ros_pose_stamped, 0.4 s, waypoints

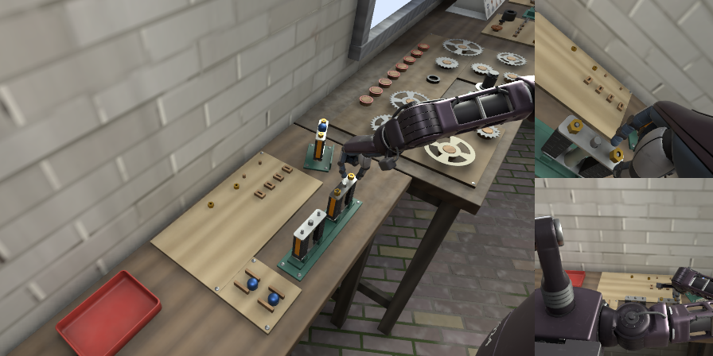R 436 -300 973, 1 0 -100, 100 -8 1, 6, tips 4 27 105, 22 52 106, 6 38 58, -9 35 52, -18 34 47. Base. Camera 223 276 1536, 44 -56 -70, -79 -62 1
pose: {position: {x: 0.4361, y: -0.2999, z: 0.9730}, orientation: {x: 0.735, y: 0.678, z: 0.003, w: 0.003}}
gripper: {position: 0.0057}
thumb: {thumb_x: 0.0039, thumb_y: 0.0267, thumb_z: 0.1049}
index: {index_x: 0.0219, index_y: 0.0518, index_z: 0.1061}
middle: {middle_x: 0.0057, middle_y: 0.0382, middle_z: 0.0576}
ring: {ring_x: -0.0085, ring_y: 0.0345, ring_z: 0.0518}
little: {little_x: -0.0178, little_y: 0.0340, little_z: 0.0466}
base: {forward: 0.0000, left: 0.0000, turn_left: 0.000}

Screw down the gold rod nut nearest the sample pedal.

pose: {position: {x: 0.4362, y: -0.3000, z: 0.9729}, orientation: {x: 0.735, y: 0.678, z: 0.003, w: 0.003}}
gripper: {position: 0.0000}
thumb: {thumb_x: 0.0108, thumb_y: 0.0411, thumb_z: 0.1027}
index: {index_x: 0.0175, index_y: 0.0374, index_z: 0.1028}
middle: {middle_x: 0.0057, middle_y: 0.0382, middle_z: 0.0568}
ring: {ring_x: -0.0086, ring_y: 0.0345, ring_z: 0.0519}
little: {little_x: -0.0174, little_y: 0.0340, little_z: 0.0467}
base: {forward: 0.0000, left: -0.0001, turn_left: 0.000}
